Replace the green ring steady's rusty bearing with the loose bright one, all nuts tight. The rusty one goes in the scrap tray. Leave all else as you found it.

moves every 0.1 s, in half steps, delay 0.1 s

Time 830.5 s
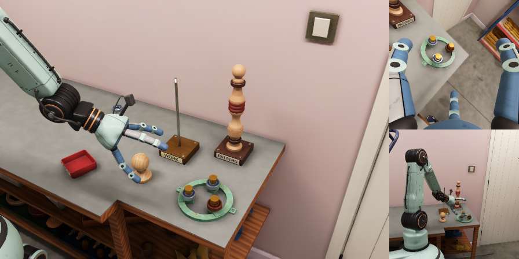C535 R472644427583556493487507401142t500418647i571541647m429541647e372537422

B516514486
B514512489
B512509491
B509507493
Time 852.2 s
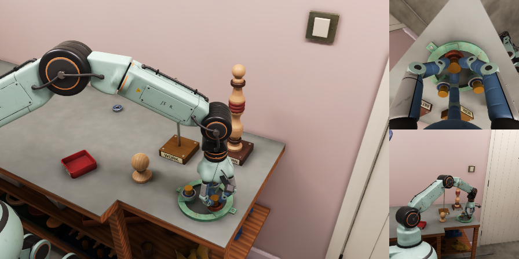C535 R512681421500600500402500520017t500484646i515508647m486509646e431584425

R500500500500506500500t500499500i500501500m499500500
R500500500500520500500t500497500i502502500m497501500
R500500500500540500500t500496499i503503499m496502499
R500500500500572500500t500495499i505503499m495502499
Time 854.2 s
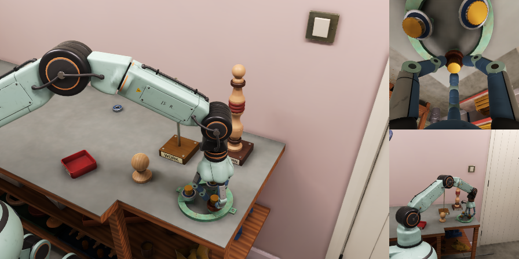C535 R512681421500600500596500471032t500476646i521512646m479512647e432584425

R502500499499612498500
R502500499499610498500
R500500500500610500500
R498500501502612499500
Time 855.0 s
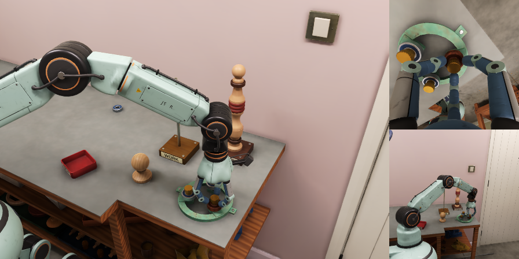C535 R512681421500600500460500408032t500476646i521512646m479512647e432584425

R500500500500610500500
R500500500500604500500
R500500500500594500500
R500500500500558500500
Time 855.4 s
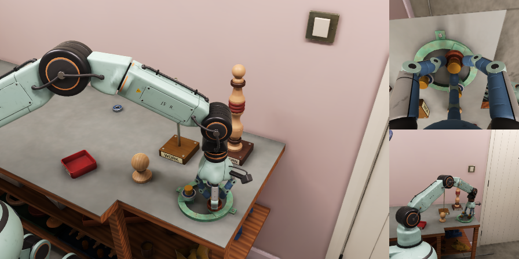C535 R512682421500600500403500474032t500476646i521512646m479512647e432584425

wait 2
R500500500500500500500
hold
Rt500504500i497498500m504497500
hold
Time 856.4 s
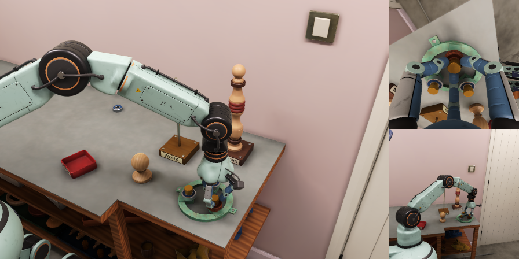C535 R512681421500600500401500490023t500482647i518510646m484509647e432584425

R500500500500494500500t500499500i496498500m500500499
R500500500500482500500t500505498i495497498m508496497
R500500500500462500500t500514494i486492492m518490491
R500500500500430500500t500517493i482489489m522488488
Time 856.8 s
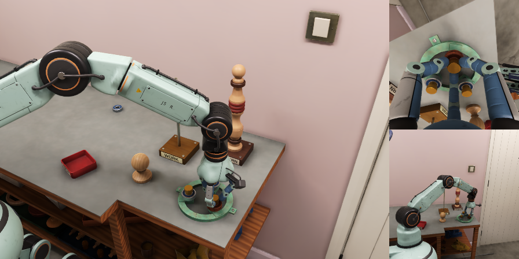C535 R512681421500600500401500483020t500482647i515509647m484509647e432585425

R500500500500402500500t500515493
R500498500500392500500t500516492i482489489m522488487
R500498500500390500500t500518491i479488487m524487485
R500498500500390500500t500520489i477486484m526485482
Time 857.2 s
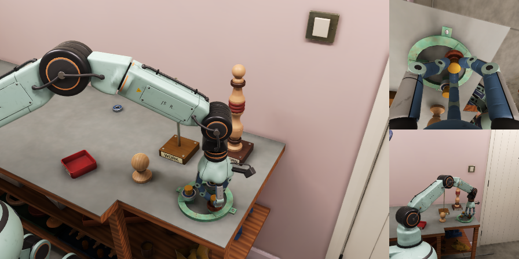C535 R512681421500600500439499421017t500484646i515509646m485508647e432584425

R500498500500386500500i476486483m527485481
R502498499500386500500
R502498499500390500500
R500498500500388500500
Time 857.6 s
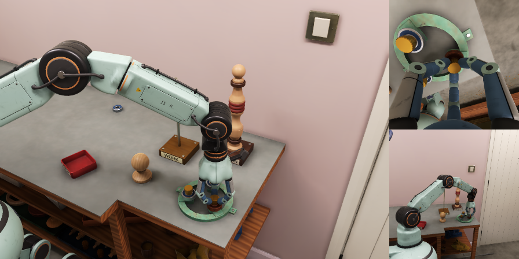C535 R512681421500600499519499402017t500484646i514509646m485508647e431584425

R500498500500388500500
R502496499501388502500
R502496499501390502500
R502496499500388500500
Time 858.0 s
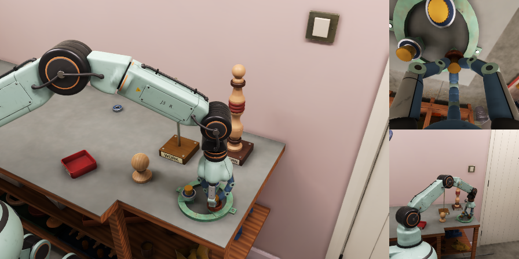C535 R512681421500600500580500440017t500484646i514509646m485508647e431584425

R500496500500386500500
R500496500500386500500
R502496499500388500500
R502496499500390500500
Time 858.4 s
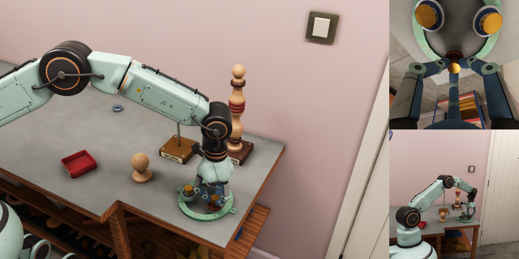C535 R511681421500600500598500519017t500484646i514509646m485508647e431584425

R500496500500388500500
R500496500500388500500
R501496502500388500500
R501494502500388500500t500520488i477486484m528486481
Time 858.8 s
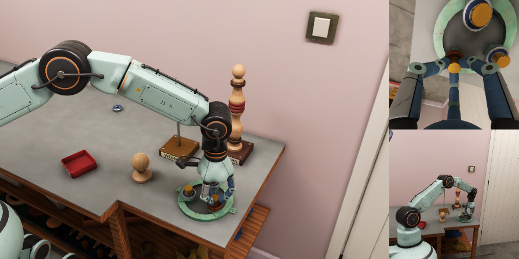C535 R512681421500600500542500591017t500484646i514509646m486508647e431584425

R500494500500390500500
R500494500500390500500
R500494500500388500500
R500494500500388500500
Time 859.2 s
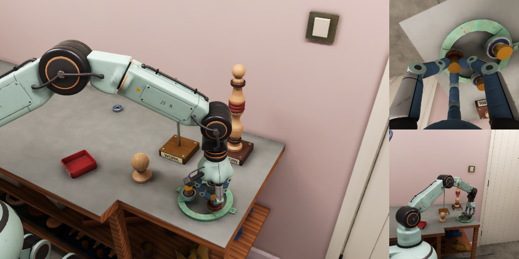C535 R512681421500600500462500592017t500484646i515508646m486509647e431584425

R500494500500388500500
R500494500500392500500
R500494500500408500500
R500494500500444500500
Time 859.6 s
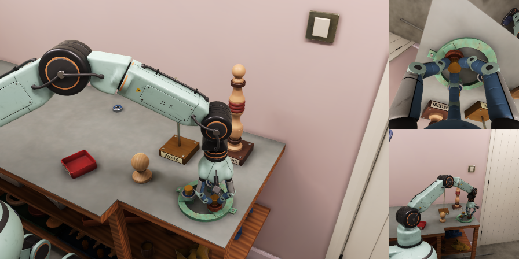C535 R512681421500600500407500536017t500484646i515509646m486509647e431584425

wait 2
R500494500500500500500
hold
Rt500515492i482490489m521488486
R500496500t500505498i493496497m508496496
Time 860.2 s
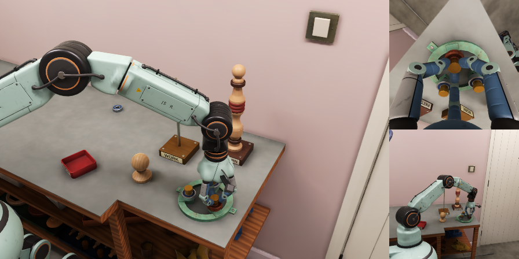C535 R512681421500600500402500521017t500484646i515509646m486509647e432584425

R500500500499504498500t500499500i501500500m499500500
R500500500499520498500t500497500i502501500m498501500
R500502500500542500500t500495500i504502500m496502500
R500502500500572500500t500494500i505503500m494502500
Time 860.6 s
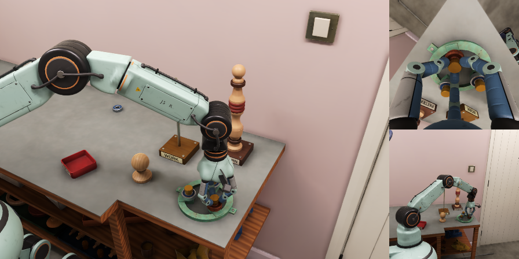C535 R512681421500600500407501536024t500481646i518510646m483511647e431584425

R497502500500598500500
R497500500500608500500i501501500m498501499
R500500500500610500500
R500502500500612500500
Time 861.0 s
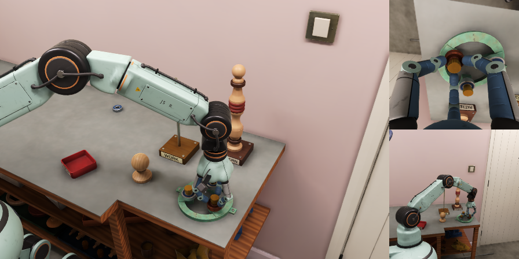C535 R512681421500600499458501591032t500476646i521512646m479512646e431584425

R500502500500612500500
R500500500500612500500
R500500500500610500500
R500500500502612499500
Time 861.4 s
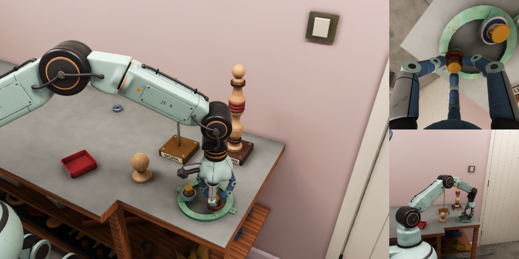C535 R512681421500600499540501592032t500476646i521512646m479512646e431584425

R500500500502612499500
R500500500500610500500
R500500500500610500500
R500500500500612500500
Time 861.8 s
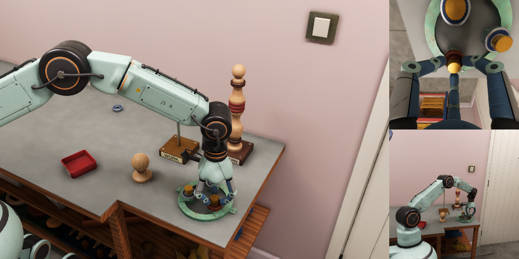C535 R512681421500600500591500541032t500476646i521512646m479512646e431584425

R500500500500612500500
R500500500500614500500
R500500500500612500500
R500500500502610499500
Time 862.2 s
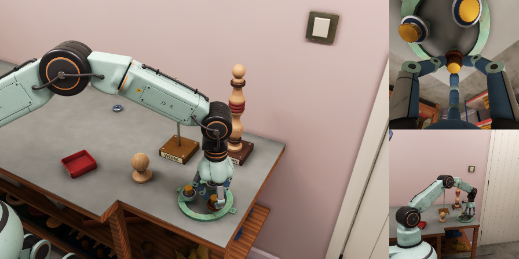C535 R512681421500600500587500451032t500476646i521512646m479512646e432584425

R500500500502612499500
R500498500500612500500
R500500500500612500500
R500500500500612500500
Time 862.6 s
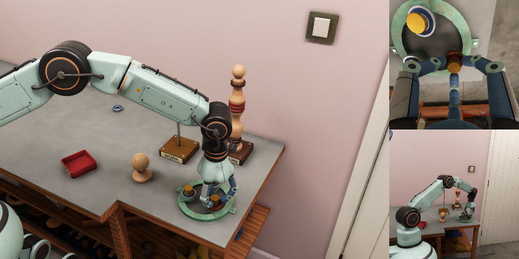C535 R512681421500600500531500405032t500476646i521512646m479512646e431584425

R500500500500610500500
R500500500500612500500
R500500500500610500500
R500500500500612500500
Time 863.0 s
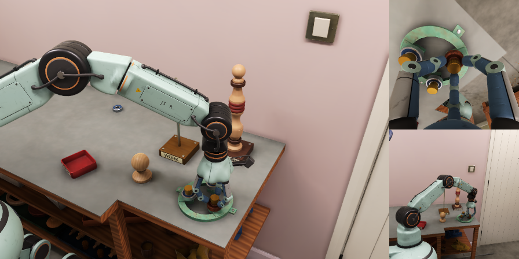C535 R512681421500600500451500413032t500476646i521512646m479512646e431584425

R500500500500612500500
R500500500498604501500
R500500500498592501500
R500500500500556500500
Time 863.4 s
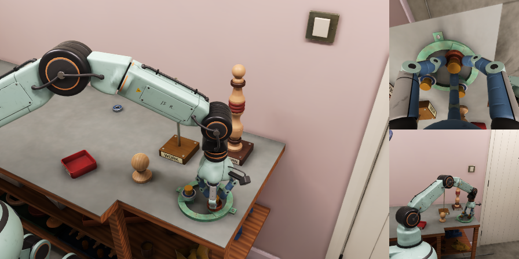C535 R512681421500600500402500482032t500476646i521512646m479512646e432584425

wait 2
R500500500500500500500
hold
Rt500504500i496498500m503498500
hold
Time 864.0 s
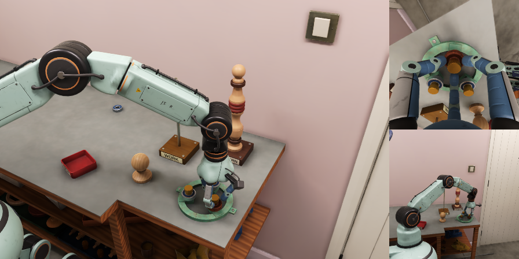C535 R512681421500600500400500491030t500477646i520512646m480512646e432584425

R500500500499498498500t500504500i496497500
Rt500504500i496497500m503498500
R500500500500498500500t500504500i496497500m503498500
Rt500504500i498499500m503498500
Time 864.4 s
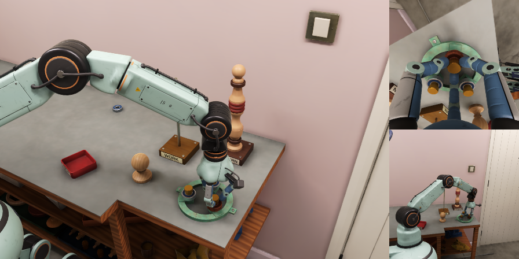C535 R512681421501600500401501490022t500482646i516509647m483510646e431584425

R500500500500494500500t500501500i498499499m501500500
R500502500500480500500t500508496i488493494m510494495
R498502501500462500500t500516492i479488487m520489488
R498500501500430500500t500521488i474484482m525486483
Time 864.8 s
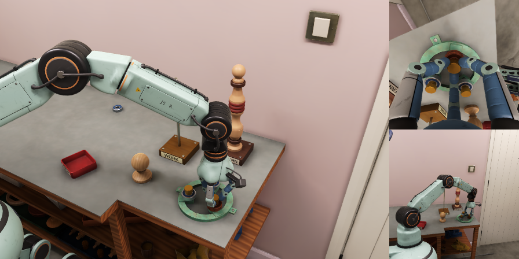C535 R512681421500600500403500474018t500483646i514508646m484509646e431584425

R500500503500404500500
R500498500498392501500
R500498500498390501500t500519489
R498498501501388502500
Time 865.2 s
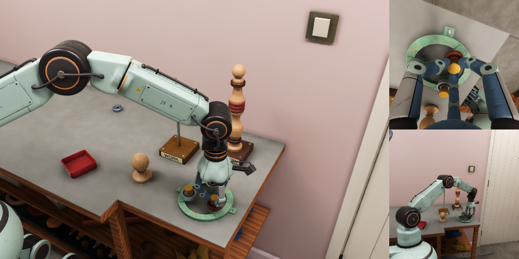C535 R512681421500600499439500421017t500484646i514508646m485508646e431584425

R498498501501386502500
R500498500500388500500
R499498498500390500500
R499498498500388500500
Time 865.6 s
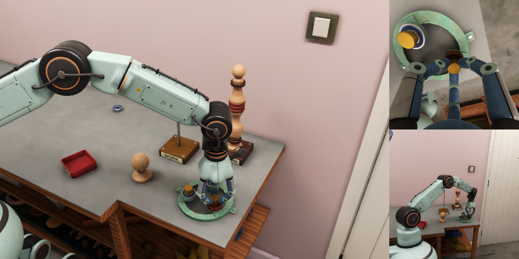C535 R512681421500600500519500402017t500484646i514508646m485508646e431584425

R499498498500390500500
R500496500500388500500
R500496500500390500500
R502496499500388500500
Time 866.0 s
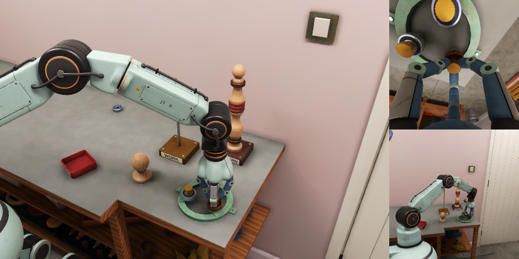C535 R512681421500600500586500449017t500484646i514508646m485508646e431584425

R500496497498388501500
R502496499498388501500
R502496499500388500500
R502496499500390500500
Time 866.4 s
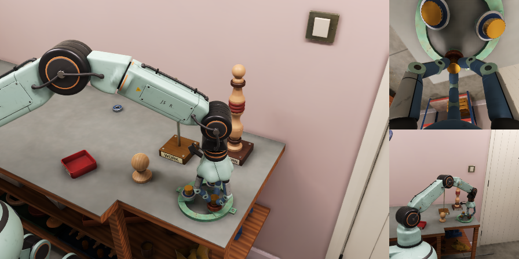C535 R511681421500600500592500539017t500484646i514508646m485508646e431584425

R502496499500390500500
R502496499500388500500
R502494499500388500500
R503494500500386500500
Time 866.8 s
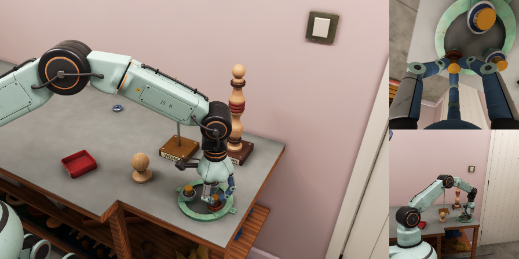C535 R511681421500600500533500594017t500484646i514508646m485508646e431584425

R503494500500388500500
R503494500499388498500
R503494500499388498500
R501494502500388500500
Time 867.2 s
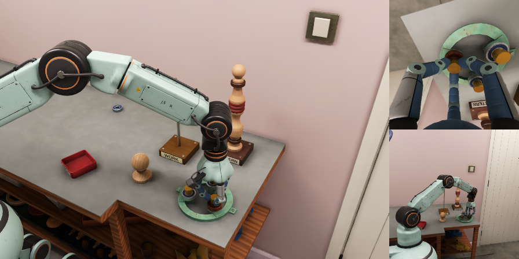C535 R511681421500600499452500587017t500484646i514508646m485508646e431584425

R501494502500390500500
R501494502502394499500
R501494502502406499500
R501494502500444500500
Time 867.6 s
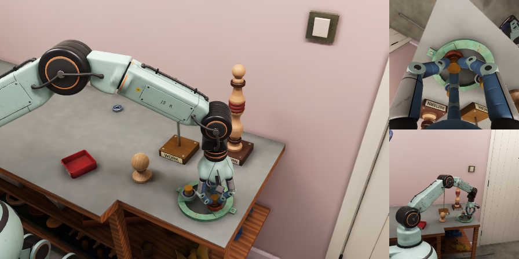C535 R512681421500600500407500537017t500484646i514508646m485508646e431584425

R501494502500480500500
hold
hold
R501498502t500515492i481488488m519490489
R501500502500506500500t500505498i493496497m507497497
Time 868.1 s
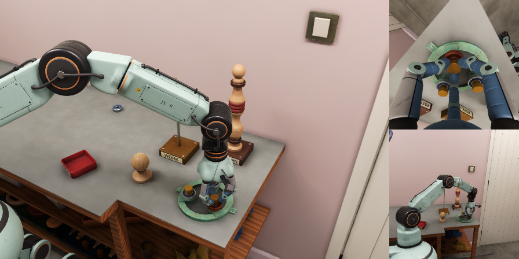C535 R512681421500600500402500520017t500484646i514508646m485508646e431584425

R500500503500522500500t500499500i501500500m499500500
R500500503500544500500t500497500i502501500m497501500
R500502500500574500500t500495500i503503500m495502500
R500502500500598500500t500494500i505504499m494502500
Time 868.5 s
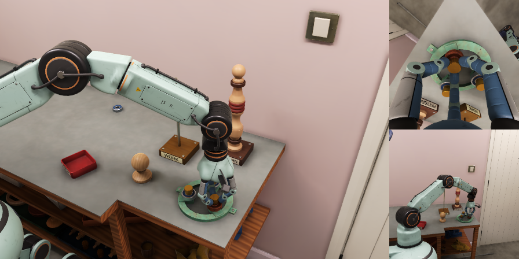C535 R512681421500600500407500536021t500482646i517508647m484510646e431584425

R500500500500610500500i504504499m497502500
R500500500500612500500i503502500
R500500500500610500500
R500500500500612500500m500500501
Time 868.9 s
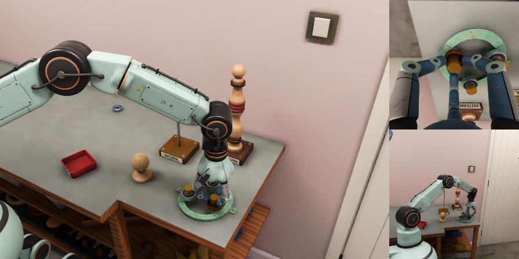C535 R512681421500600500469500595032t500476646i521512646m479512646e431584425

R500500500500610500500
R500500500500610500500
R500500500500610500500
R500500500500612500500
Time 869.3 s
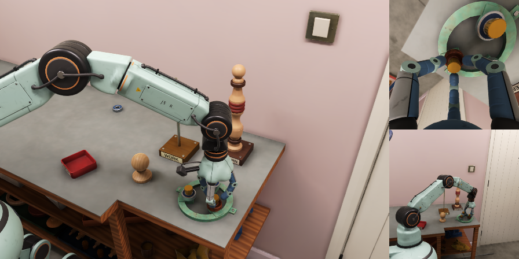C535 R512681421500600500540500592033t500476646i522512646m479512647e431584425

R500500500500612500500
R500500500500612500500
R500500500500612500500
R500500500500612500500
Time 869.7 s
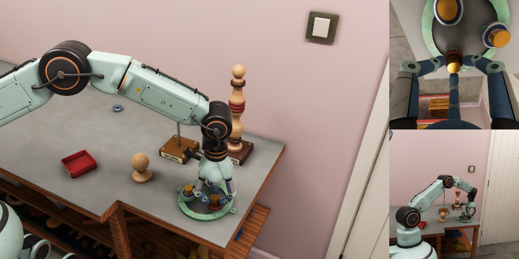C535 R512681421500600500598500522033t500476646i522512646m479512647e431584425

R500500500500612500500
R500500500500612500500
R500500500500612500500
R500500500500610500500
